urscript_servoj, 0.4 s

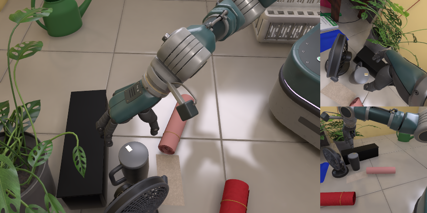R joints 28 29 -20 90 8 -81 47, 618 -277 216, 2 0 -100, 86 -51 2, 83, tips 15 -2 124, 24 96 125, 6 96 125, -10 40 66, -21 39 60. Torso joints 91. Camera 805 14 743, -42 -46 -78, -73 68 0
servoj([0.4854, 0.5022, -0.3529, 1.5703, 0.1368, -1.4053, 0.8203])
rq_move(35)
set_thumb([0.015, -0.002, 0.124])
set_index([0.024, 0.096, 0.125])
set_middle([0.006, 0.096, 0.125])
set_ring([-0.010, 0.040, 0.066])
set_little([-0.021, 0.039, 0.060])
set_torso([0.091])

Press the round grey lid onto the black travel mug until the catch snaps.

halt
